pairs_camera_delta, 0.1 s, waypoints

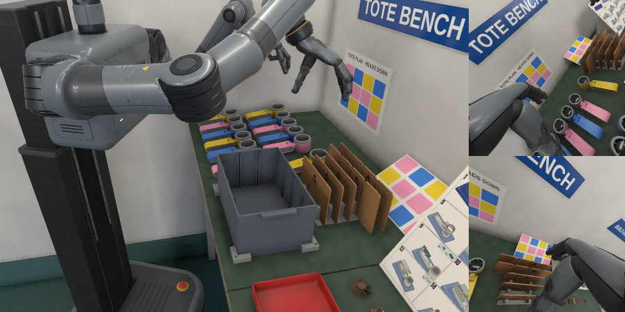R 210 -162 866, 1 87 50, 98 10 -19, 96, tips 17 -13 122, 29 106 124, 6 107 125, -18 107 121. L 120 -305 1229, 1 87 50, -98 -10 19, 96, tips 17 13 122, 29 -106 123, 6 -107 125, -13 -40 78. Base. Camera 1403, -1 -87 -50

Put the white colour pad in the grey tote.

R: position x=+0 y=+0 z=+0 | L: position x=+1 y=+1 z=+0 thumb thumb_x=+0 thumb_y=-2 thumb_z=+0 index index_x=+0 index_y=+2 index_z=+0 middle middle_x=+0 middle_y=+2 middle_z=+0 ring ring_x=+0 ring_y=+0 ring_z=-10
